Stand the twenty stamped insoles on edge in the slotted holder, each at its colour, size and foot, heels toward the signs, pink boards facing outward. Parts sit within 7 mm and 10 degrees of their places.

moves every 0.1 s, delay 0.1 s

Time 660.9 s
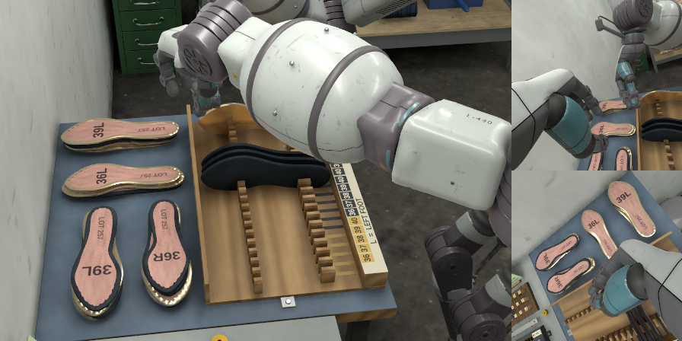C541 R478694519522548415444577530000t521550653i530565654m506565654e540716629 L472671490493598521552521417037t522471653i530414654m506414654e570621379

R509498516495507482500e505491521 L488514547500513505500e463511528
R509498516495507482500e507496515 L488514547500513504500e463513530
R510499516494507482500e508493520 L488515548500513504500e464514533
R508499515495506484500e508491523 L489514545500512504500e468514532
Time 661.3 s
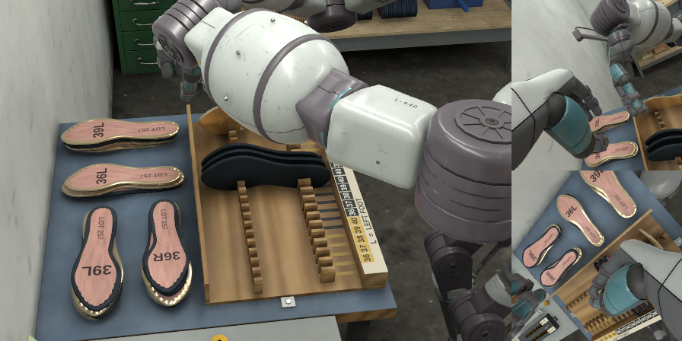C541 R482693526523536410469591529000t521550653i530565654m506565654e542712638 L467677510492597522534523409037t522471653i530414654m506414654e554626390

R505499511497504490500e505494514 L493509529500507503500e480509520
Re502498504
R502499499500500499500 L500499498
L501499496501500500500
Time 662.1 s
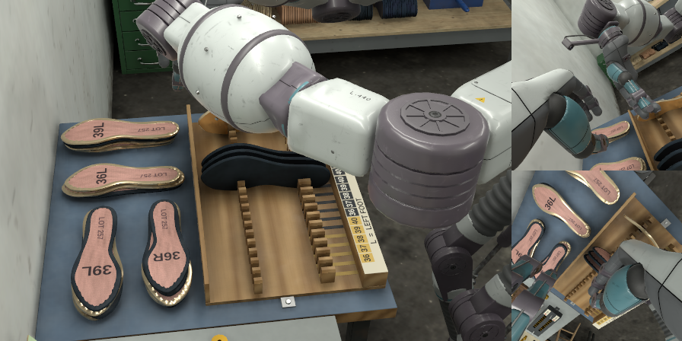C541 R484693530522529407486596526000t521550653i530565654m506565654e544710644 L463681522491597523523525406037t522471653i530414654m506414654e545630399

Rt501499500i500501500m500503500
Rt500485502i500515502m500516502
Rt500471502i501529501m500525501 L500500500
R499499503t500468500i500531500m500526500
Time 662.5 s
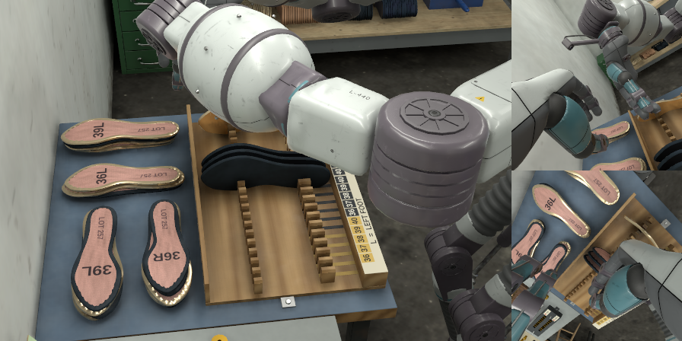C541 R484692530523529407486596526003t521546653i530568655m506571655e544710644 L463681522491597523523525406037t522471653i530414654m506414654e545630399

R496495516i499522499
R495491532m500512500
R499493545499501500500m500507500
R507498550 L503501504499500500500
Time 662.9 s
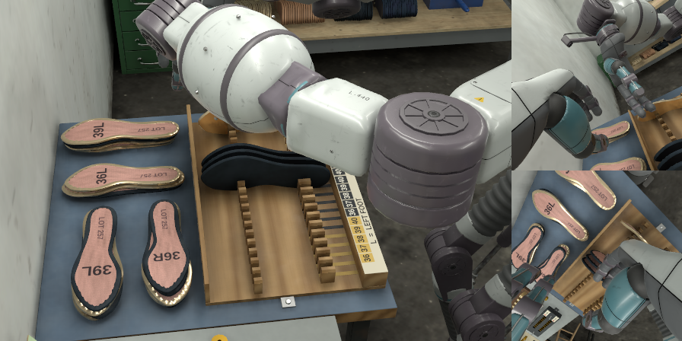C541 R483691536522529407486595526063t521516653i530600655m506597655e545708648 L463681522491597523523525406037t522471653i530414654m506414654e545630399

R518504550499502500500 L513505518497501501500
R526509547 L525509533494502502500e489481516
R530513546500502500500 L533511542493503503500e486473522
R530513546500502500500 L533511543493502503500
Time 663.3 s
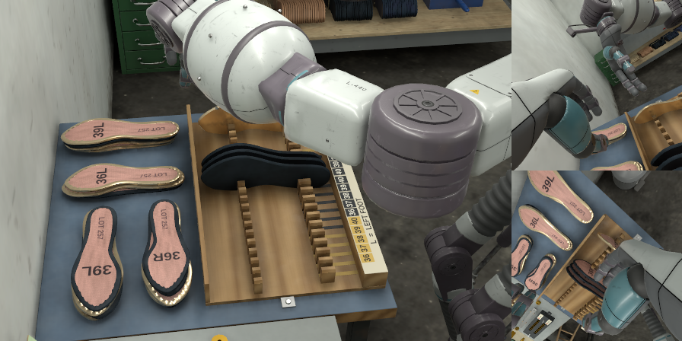C541 R488692556520528406486596525067t521514653i529601655m506601655e560705664 L468683528490598519521521405037t522471653i530414654m506414654e543627402

R529513545499502500500e554491534 L532512541493502502500
R528512543499501500500e554490529 L531511540493502502500
R527512541499501500500e553496520 L531511539493503502500
R526511541500502500500e551501514 L530510538494503503500
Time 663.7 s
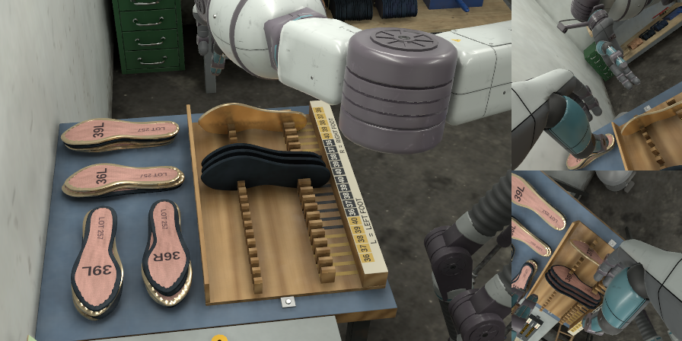C541 R499697575517526405487596524067t521514653i529601655m506602655e582701679 L481689545487599509518512402037t522471653i530414654m506414654e536615413

R527513541e551503510 L521509527496502502500
R527513541500501500500e550503507 L510504512
R521509531500501500500
R510505514
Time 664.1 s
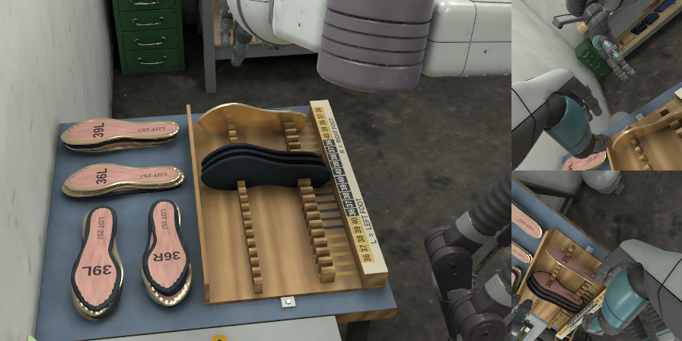C541 R510702594514526404487596524067t521514653i529601655m506602655e604702685 L489691557484599504515506401037t522471653i530414654m506414654e532607424

R501500502
hold
hold
hold
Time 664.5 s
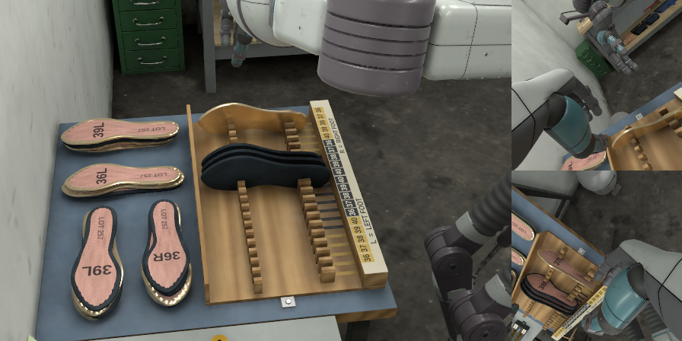C541 R512703597513526404488596525067t521514653i529601655m506602655e608702685 L489692556485599504515506401037t522471653i530414654m506414654e532607424

hold
L501499501
hold
hold
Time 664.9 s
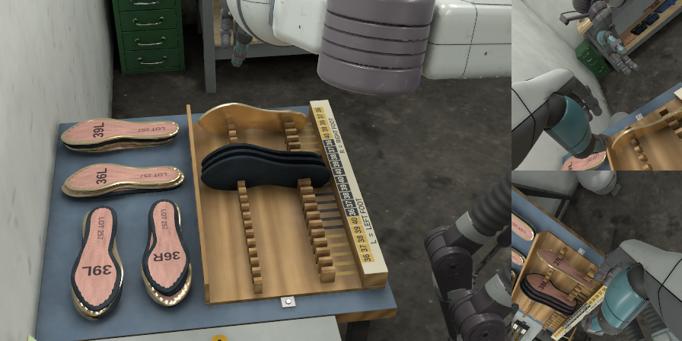C541 R512703597513526404488596524067t521514653i529601655m506602655e608702685 L489692556485599504515506401037t522471653i530414654m506414654e532607424

hold
hold
hold
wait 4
R492502484503495505500t500503500m500499499 L497501478501495499500
